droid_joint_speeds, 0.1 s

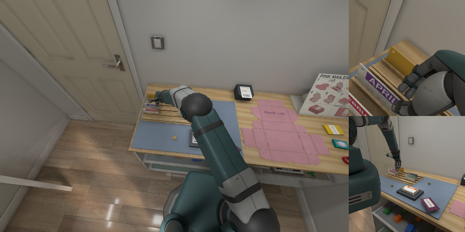R joints -51 67 70 4 24, 494 585 94, -14 22 -97, 84 54 0, 15, tips 15 32 124, 21 62 125, 4 62 126. Torso joints 757. Base. Head 26 57. Camera 2 204 875, 48 24 -84, 44 -90 0

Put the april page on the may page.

[-0.01, 0.12, -0.07, -0.05, 0.01, 0.84, 0.000, 0.000, 0.000, 0.000, 0.000, 0.000, 0.000, 0.000, 0.000, 0.000, 0.000, 0.000, 0.00, 0.00, 0.00]
